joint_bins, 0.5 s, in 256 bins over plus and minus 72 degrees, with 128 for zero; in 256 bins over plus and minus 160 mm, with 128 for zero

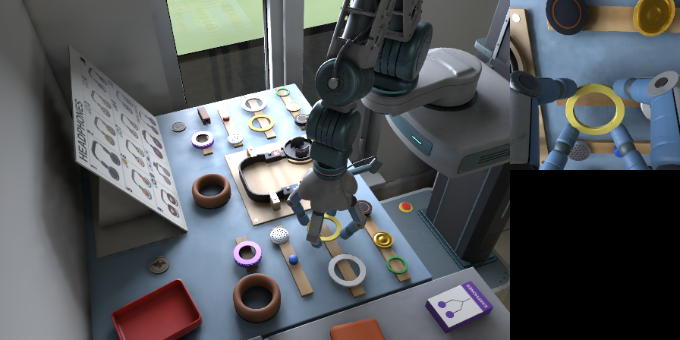R joints -8 -30 19 137 0 25 -8, 437 193 30, 0 0 -100, 69 72 0, 64, tips 0 -41 157, 42 0 157, 0 42 157, -42 0 157. Torso joints 554. Camera 716 716 768, -19 -69 -70, -95 31 -5

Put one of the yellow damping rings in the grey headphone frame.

146 114 103 144 128 138 124 79 128 128 128 128 128 128 128 128 128 128 128 128 128
